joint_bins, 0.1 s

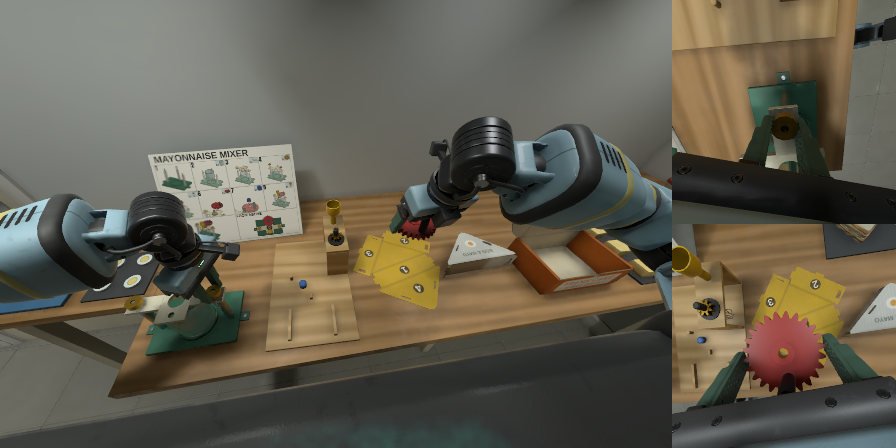R joints 87 55 -67 128 -107 96 62, 423 -228 248, 37 3 -93, 12 -99 1, 89. L joints 92 51 -90 119 -98 88 -40, 388 222 139, 1 2 -100, -95 32 -1, 28. Torso joints 511. Base. Head -8 44. Camera 105 -11 580, 71 -10 -70, -14 -99 0

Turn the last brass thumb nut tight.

128 128 128 128 128 128 128 180 128 128 128 128 127 128 114 54 128 128 128 128 128 128
